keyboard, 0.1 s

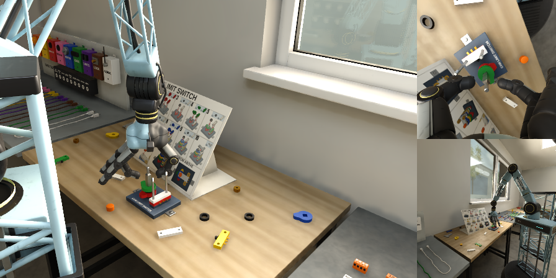R -158 554 904, -1 100 -3, -98 -2 -19, 43, tips 0 -34 158, 30 124 157, 0 32 160, -30 125 157. Camera 636, 1 43 90, 100 -3 0

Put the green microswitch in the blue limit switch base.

> r17
